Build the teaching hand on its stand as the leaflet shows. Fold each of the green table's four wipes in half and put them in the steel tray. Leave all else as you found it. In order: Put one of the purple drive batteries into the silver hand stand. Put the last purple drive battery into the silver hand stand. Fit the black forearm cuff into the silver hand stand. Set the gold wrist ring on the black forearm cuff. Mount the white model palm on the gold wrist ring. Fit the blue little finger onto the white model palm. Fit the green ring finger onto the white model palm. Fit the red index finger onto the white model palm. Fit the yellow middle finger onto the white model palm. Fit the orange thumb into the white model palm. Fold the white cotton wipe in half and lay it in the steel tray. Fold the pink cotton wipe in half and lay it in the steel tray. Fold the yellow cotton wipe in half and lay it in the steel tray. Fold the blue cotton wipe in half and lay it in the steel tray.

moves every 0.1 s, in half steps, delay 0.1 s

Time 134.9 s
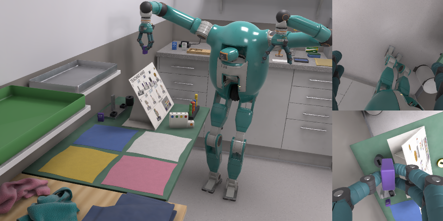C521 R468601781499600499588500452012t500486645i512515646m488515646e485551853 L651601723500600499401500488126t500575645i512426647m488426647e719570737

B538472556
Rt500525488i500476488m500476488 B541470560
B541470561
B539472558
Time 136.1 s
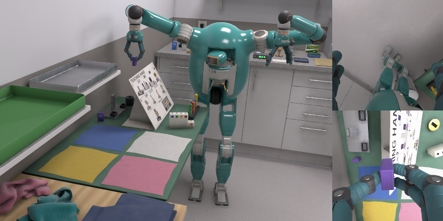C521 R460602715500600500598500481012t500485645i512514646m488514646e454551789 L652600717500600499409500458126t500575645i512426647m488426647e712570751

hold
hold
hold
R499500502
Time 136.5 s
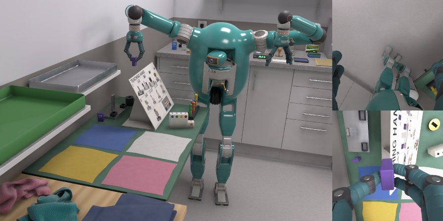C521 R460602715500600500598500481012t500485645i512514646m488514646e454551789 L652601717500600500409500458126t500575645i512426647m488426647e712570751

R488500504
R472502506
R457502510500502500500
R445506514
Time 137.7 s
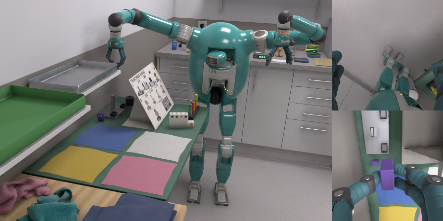C521 R433616719500600500597500475012t500485645i512514646m488514646e452557792 L652601717500600500409500458126t500575645i512426647m488426647e712570751

R486570500500504500500
R493568500500504500500
R497568498e502504489
R499566497
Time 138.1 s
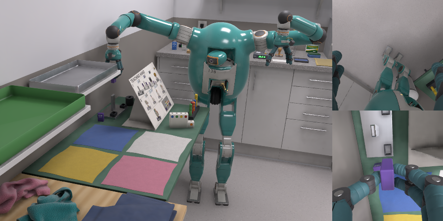C521 R430632719500600500596500472012t500485645i512514646m488514646e451559790 L652601717500600500409500458126t500575645i512426647m488426647e712570751

R501566496
R499568497
R498564496
R498554496
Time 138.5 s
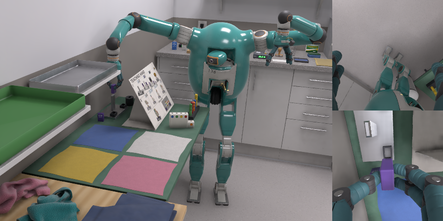C521 R430647719500600500596500472012t500485645i512514646m488514646e451562785 L652601717500600500409500458126t500575645i512426647m488426647e712570751

R501540496
R502528497
R501514498
hold
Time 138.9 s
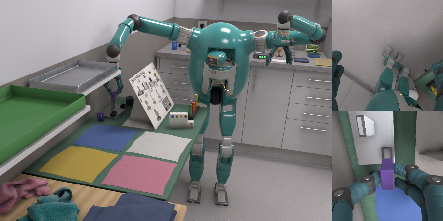C521 R430653718500600500596500472012t500485645i512514646m488514646e452564783 L652601717500600500409500458126t500575645i512426647m488426647e712570751

hold
R500504500
R500512500500498500500
R500520500
R498526499
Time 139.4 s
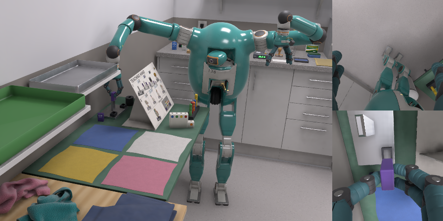C521 R430655718500600500596500473012t500485645i512514646m488514646e452565782 L652601717500600500409500458126t500575645i512426647m488426647e712570751

R498534499
R500538500
R500540500
R498538499
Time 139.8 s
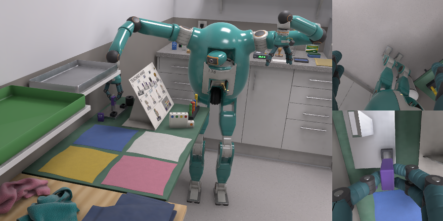C521 R430663718500600500596500473012t500485645i512514646m488514646e452568779 L652601717500600500409500458126t500575645i512426647m488426647e712570751

R498534499
R498530499
R500522500
R500514500
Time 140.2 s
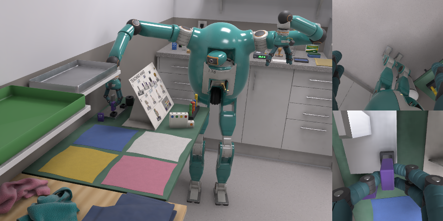C521 R430670718500600500596500473012t500485645i512514646m488514646e452571776 L652601717500600500409500458126t500575645i512426647m488426647e712570751

R500508500
hold
hold
hold
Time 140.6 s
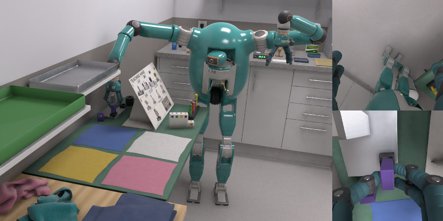C521 R430671718500600500596500473012t500485645i512514646m488514646e452571776 L652601717500600500409500458126t500575645i512426647m488426647e712570751

R500500500
R500504500
R500506500
R500506500
R500506500
R500506500
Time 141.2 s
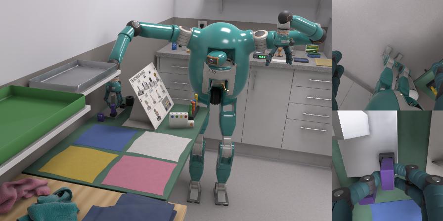C521 R430673718500600500596500472012t500485645i512514646m488514646e452572775 L652601717500600500409500458126t500575645i512426647m488426647e712570751

R500508500
R500510500
R500500500
hold
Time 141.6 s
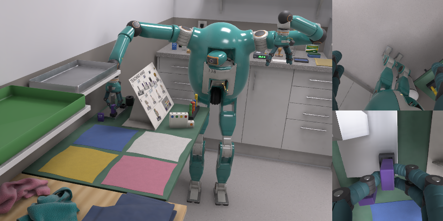C521 R430673718500600500596500472012t500485645i512514646m488514646e452572775 L652601717500600500409500458126t500575645i512426647m488426647e712570751

hold
hold
hold
hold
hold
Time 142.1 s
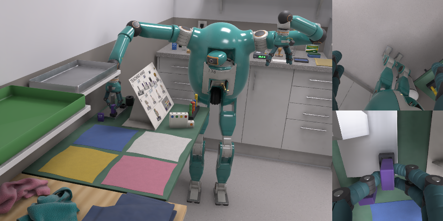C521 R430673718500600500596500473012t500485645i512514646m488514646e452572775 L652601717500600500409500458126t500575645i512426647m488426647e712570751

R502502501
R501502503
R501504503
R501506503
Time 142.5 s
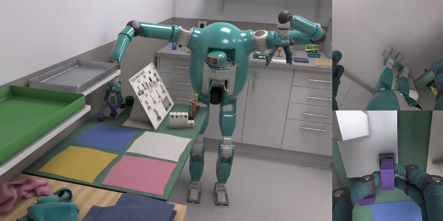C521 R430673718500600500596500473012t500485645i512514646m488514646e452572776 L652601717500600500409500458126t500575645i512426647m488426647e712570751

R502508501
R500510500
R500512500
R500500500
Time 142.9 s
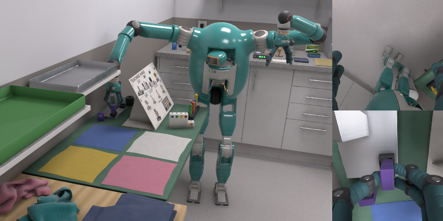C521 R430673718500600499596500472012t500485645i512514646m488514646e452572776 L652601717500600500409500458126t500575645i512426647m488426647e712570751

hold
hold
hold
hold
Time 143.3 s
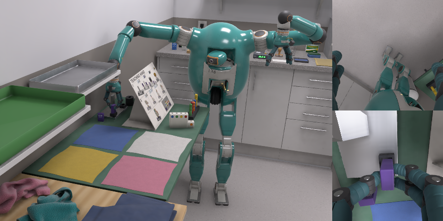C521 R430673718500600500596500473012t500485645i512514646m488514646e452572776 L652601717500600500409500458126t500575645i512426647m488426647e712570751

hold
Rt500527486m500478490
R500504500
R500506500
hold
R501506498
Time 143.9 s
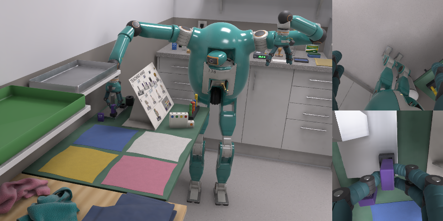C521 R430673718500600500596500472012t500485645i512514646m488514646e452572776 L652601717500600500409500458126t500575645i512426647m488426647e712570751

hold
R500502500
hold
R502502501
R503500499
hold
R502500497
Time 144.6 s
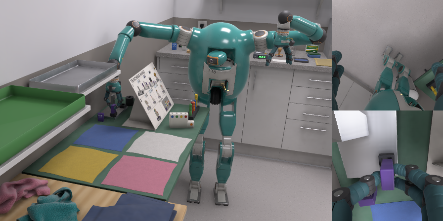C521 R430673718500600500596500473012t500485645i512514646m488514646e452572776 L652601717500600500409500458126t500575645i512426647m488426647e712570751

R501498496
R499500497
R500504500
R499506502
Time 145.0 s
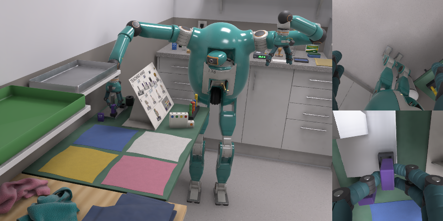C521 R430673718500600500596500473012t500485645i512514646m488514646e452572775 L652601717500600500409500458126t500575645i512426647m488426647e712570751

R499508502
hold
R498506503
R494504506
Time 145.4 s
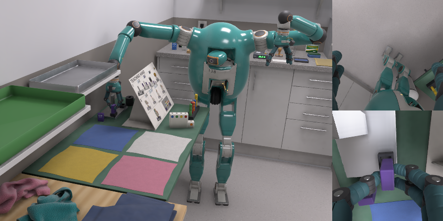C521 R430673718500600500596500472012t500485645i512514646m488514646e452572775 L652601717500600500409500458126t500575645i512426647m488426647e712570751

R492504504
R495502504
R497500505
hold
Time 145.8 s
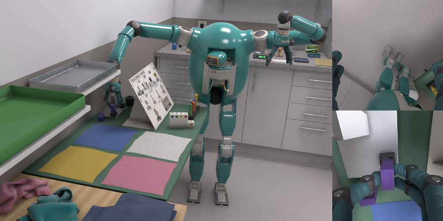C521 R429673718500600500596500473012t500485645i512514646m488514646e452572776 L652601717500600500409500458126t500575645i512426647m488426647e712570751

hold
R499498504
R499500504
R499504502
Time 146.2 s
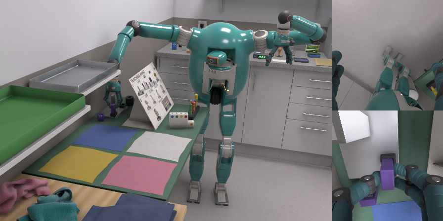C521 R429673719500600500596500473012t500485645i512514646m488514646e452572777 L652601717500600500409500458126t500575645i512426647m488426647e712570751

R500508500
R501508498
hold
R504506498
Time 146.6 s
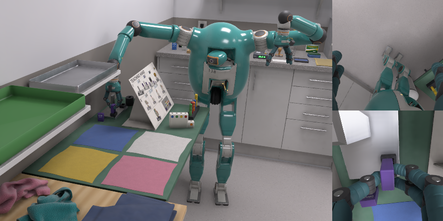C521 R429673719500600500596500472012t500485645i512514646m488514646e452572776 L652601717500600500409500458126t500575645i512426647m488426647e712570751

R508504496
hold
R505502496
R507500497
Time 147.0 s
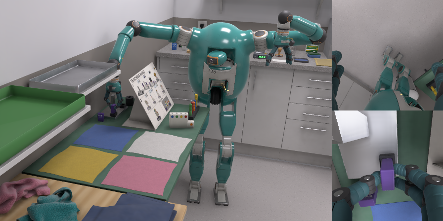C521 R430673718500600500596500472012t500485645i512514646m488514646e452572776 L652601717500600500409500458126t500575645i512426647m488426647e712570751

R505500496
hold
R502498497
R501500498
R501504498
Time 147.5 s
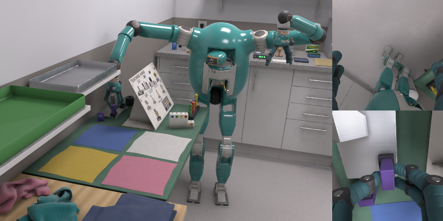C521 R430673718500600500596500473012t500485645i512514646m488514646e452572776 L652601717500600500409500458126t500575645i512426647m488426647e712570751

R501506498
R503508499
R502508501
R500508500502498501500
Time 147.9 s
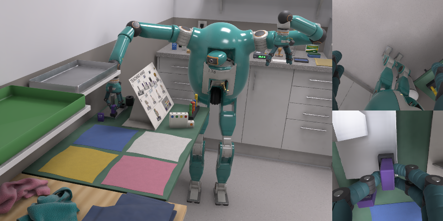C521 R430674718500600500596500473012t500485645i512514646m488514646e452572775 L652601717500600500409500458126t500575645i512426647m488426647e712570751

R501508498
R500508500502500501500
R500510500503500499500
R500514500
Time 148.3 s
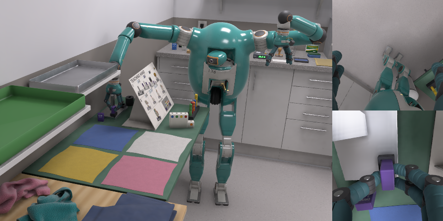C521 R430676718499600501596501474012t500485645i512514646m488514646e453574774 L652601717500600500409500458126t500575645i512426647m488426647e712570751

R500514500
R500516500502500501500
hold
R499516502503500499500t500528484i500479490
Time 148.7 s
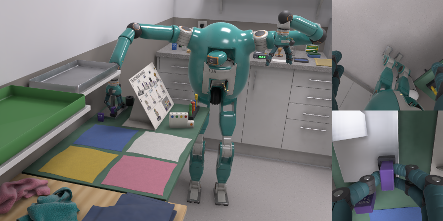C521 R430677718499600502596502473012t500485645i512514646m488514646e453574773 L652601717500600499409500458126t500575645i512426647m488426647e712570751

R499518502
R498516503501498498500
hold
R498514503501500498500
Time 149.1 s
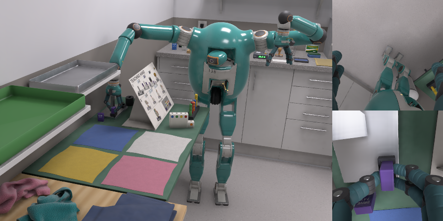C521 R430677718500600502597501474011t500485645i512514646m488514646e453575773 L652601717500600500409500458126t500575645i512426647m488426647e712570751

R499512504
R499510504501500498500
R498508503
hold
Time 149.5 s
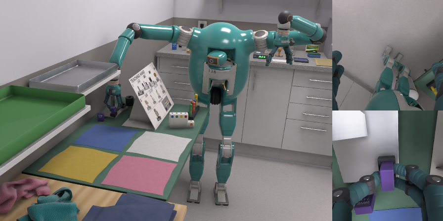C521 R430677718501600502597500474011t500485645i512514646m488514646e453575773 L652601717500600500409500458126t500575645i512426647m488426647e712570751

R499506504
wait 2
R498508503
hold
R499510504
R499512504501500498500
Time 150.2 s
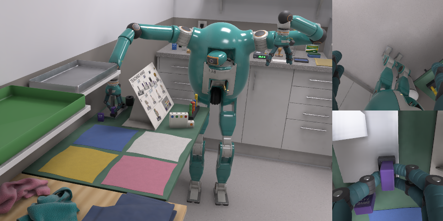C521 R430677718501600502597500474011t500485645i512514646m488514646e453575773 L652601717500600499409500458126t500575645i512426647m488426647e712570751

R498514503
hold
R499516504
hold
hold
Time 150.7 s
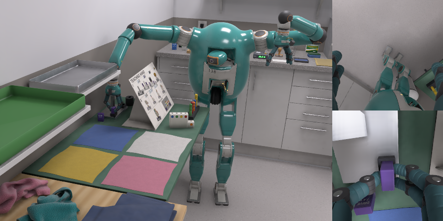C521 R430677718501600502597499474011t500486644i512514646m488514646e453575773 L652601717500600500409500458126t500575645i512426647m488426647e712570751

R499516504501502498500
R498502499500500500500
hold
hold
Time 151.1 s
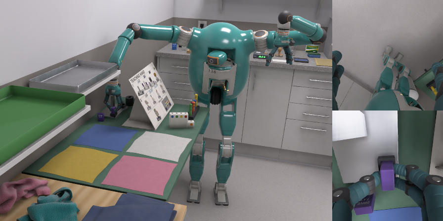C521 R430677718502600502597499474012t500486644i512514646m488514646e453575773 L652601717500600500409500458126t500575645i512426647m488426647e712570751

hold
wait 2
R498502499
R498500499
hold
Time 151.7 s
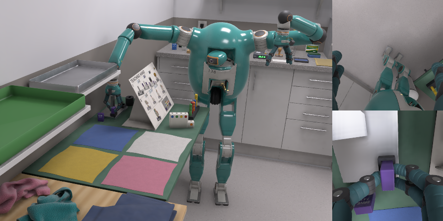C521 R430677718502600502597499474012t500486644i512514646m488514646e453575773 L652600717500600499409500458126t500575645i512426647m488426647e712570751

R500500500
R500498500
hold
hold
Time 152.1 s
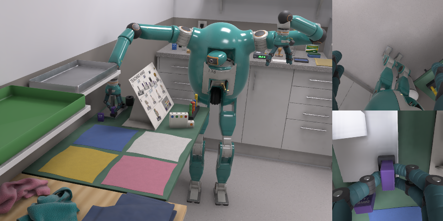C521 R430676718501600502597499474012t500486644i512514646m488514646e453575774 L652600717500600500409500458126t500575645i512426647m488426647e712570751

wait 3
R500504500
R500510500
R500514500
R500518500
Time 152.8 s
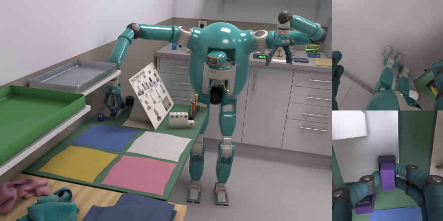C521 R430677718501600502596499474012t500486644i512514646m488514646e453575773 L652600717500600499409500458126t500575645i512426647m488426647e712570751

R500522500
R500526500
R500526500
R500528500
hold
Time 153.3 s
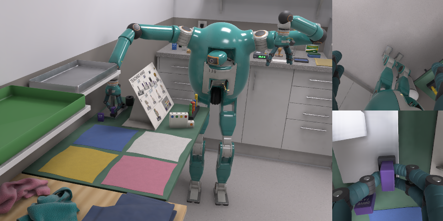C521 R430677718501600501596499474011t500486644i512514645m488514645e453576773 L653601717500600500409500458126t500575645i512426647m488426647e712570751

hold
hold
hold
hold
hold
R500528500
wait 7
R500526500
R500524500
hold
R500522500
R500520500
hold
hold
hold
R500520500
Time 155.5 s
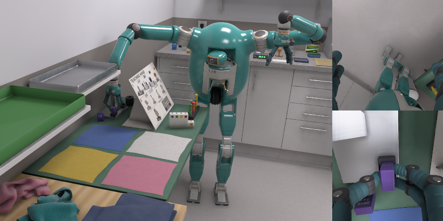C521 R430677718501600501596499474011t500486644i512514645m488514645e453575773 L652601717500600499409500458126t500575645i512426647m488426647e712570751

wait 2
R500516500
R500512500
R500508500
R500504500
R500502500
R500500500
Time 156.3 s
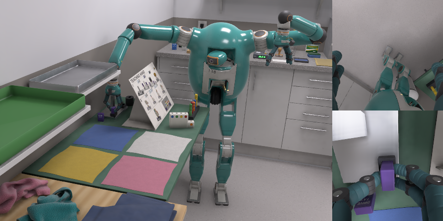C521 R430677718501600501597499474012t500486644i512514645m488514646e452575774 L652600717500600499409500458126t500575645i512426647m488426647e712570751

R500500500
R500498500
hold
R500498500
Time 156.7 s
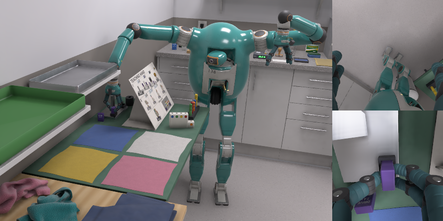C521 R430676718501600502597499474012t500486644i512514646m488514646e452575774 L652600717500600499409500458126t500575645i512426647m488426647e712570751

hold
hold
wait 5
R502504501
hold
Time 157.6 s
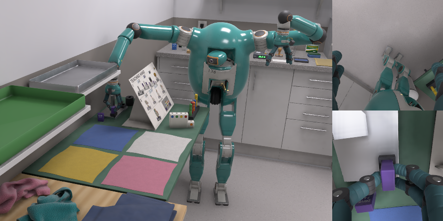C521 R430676718501600502597499474012t500486644i512514646m488514646e452575774 L652600717500600499409500458126t500575645i512426647m488426647e712570751

hold
hold
R500504500
R500508500
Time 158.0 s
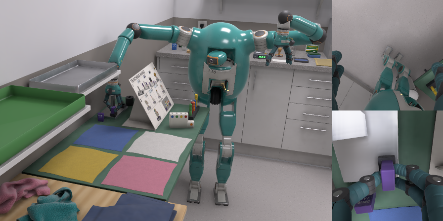C521 R430677718501600502597499474012t500486644i512514646m488514646e452575774 L652600717500600499409500458126t500575645i512426647m488426647e712570751

R500508500
R500510500
R500514500
R500518500
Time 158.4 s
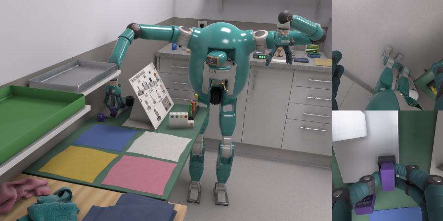C521 R430677718501600501596499474012t500486644i512514645m488514646e452575774 L652601717500600499409500458126t500575645i512426647m488426647e712570751

R500522500
R500524500
R500528500
R500530500
R500532500
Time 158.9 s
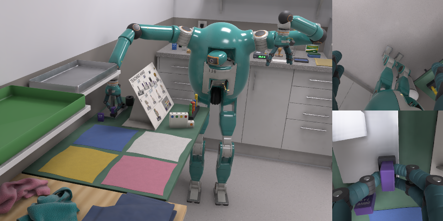C521 R430677718501600501596499474011t500486644i512514645m488514645e453576773 L653601717500600500409500458126t500575645i512426647m488426647e712570751

hold
R500534500
R500536500
hold
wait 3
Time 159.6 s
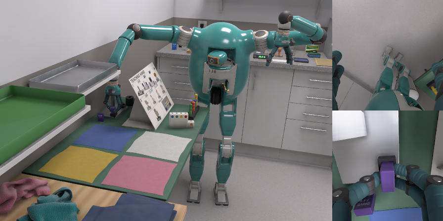C521 R430678718501600501596499473011t500486644i512514645m488514645e453576773 L653601717500600500409500458126t500575645i512426647m488426647e712570751

hold
R500526500
R500520500
R500514500
R500510500
R500506500
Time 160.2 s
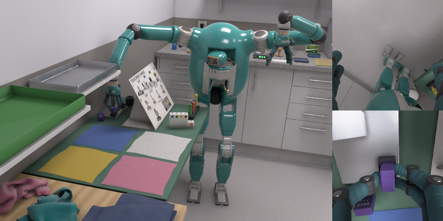C521 R430678718501600501596499474011t500486644i512514645m488514645e452576773 L652601717500600500409500458126t500575645i512426647m488426647e712570751

R500504500t500521491i500483494m500483494
R500504500t500507497i500494498m500494498
Rt500499500i500501500m500501500
R500504500t500498500i500502500m500502500
Rt500498500i500503500m500503500
Rt500497500i500504500m500504500
